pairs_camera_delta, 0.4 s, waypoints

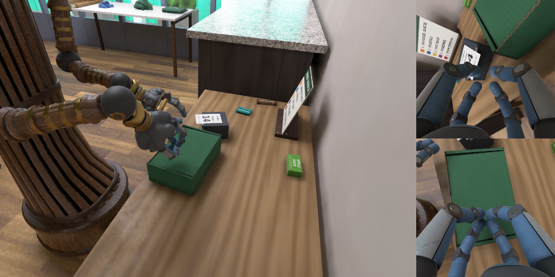R -113 24 823, 35 39 85, 30 81 -50, 10, tips 0 -15 176, 13 0 174, 0 14 175, -13 0 175. L -121 -96 1073, 84 47 26, -27 79 -56, 30, tips 0 24 179, 24 0 178, 0 -25 179, -25 0 178. Base. Camera 1465, 3 -80 -60

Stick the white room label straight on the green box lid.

R: position x=+36 y=+15 z=-24 rotation rx=+5.0 ry=-1.8 rz=+3.4 grip=+13 thumb thumb_x=+0 thumb_y=-6 thumb_z=+4 index index_x=+8 index_y=+0 index_z=+5 middle middle_x=+0 middle_y=+7 middle_z=+5 ring ring_x=-8 ring_y=+0 ring_z=+5 | L: position x=+16 y=+3 z=+7 rotation rx=+15.5 ry=+2.5 rz=-0.7 grip=+1 thumb thumb_x=+0 thumb_y=+0 thumb_z=+0 index index_x=+0 index_y=+0 index_z=+1 middle middle_x=+0 middle_y=+0 middle_z=+1 ring ring_x=+0 ring_y=+0 ring_z=+1 | base forward=+0 left=+0 turn_left=+0.0
